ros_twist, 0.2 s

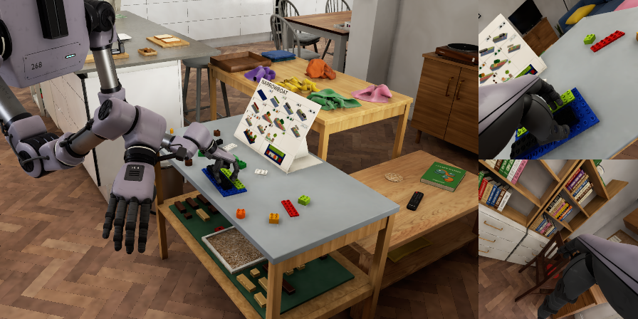R 663 -348 342, 6 -29 -96, 52 -81 27, 96, tips 15 -12 123, 26 105 124, 5 106 125, -16 106 122, -40 102 103. L 443 373 41, 1 0 -100, -59 -81 0, 39, tips 14 -19 124, 23 -72 125, 5 -73 124, -12 -42 57, -28 -40 52. Base. Camera 1156 -871 869, -41 78 -46, 88 47 1

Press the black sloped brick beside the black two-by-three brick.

right_twist: {linear: {x: 0.000, y: 0.000, z: 0.000}, angular: {x: 0.00, y: 0.00, z: 0.00}}
right_gripper: {position: 0.096}
right_thumb: {thumb_x: 0.000, thumb_y: 0.000, thumb_z: 0.000}
right_index: {index_x: 0.000, index_y: 0.000, index_z: 0.000}
right_middle: {middle_x: 0.000, middle_y: 0.000, middle_z: 0.000}
right_ring: {ring_x: 0.000, ring_y: 0.000, ring_z: 0.000}
right_little: {little_x: 0.000, little_y: 0.000, little_z: 0.000}
left_twist: {linear: {x: -0.084, y: 0.123, z: 0.105}, angular: {x: 0.00, y: -0.01, z: 0.13}}
left_gripper: {position: 0.054}
left_thumb: {thumb_x: 0.000, thumb_y: 0.013, thumb_z: 0.005}
left_index: {index_x: 0.002, index_y: -0.023, index_z: 0.000}
left_middle: {middle_x: 0.000, middle_y: -0.023, middle_z: 0.005}
left_ring: {ring_x: 0.000, ring_y: 0.003, ring_z: 0.015}
left_little: {little_x: 0.000, little_y: 0.002, little_z: 0.005}
cmd_vel: {linear: {x: 0.000, y: 0.000}, angular: {z: 0.00}}
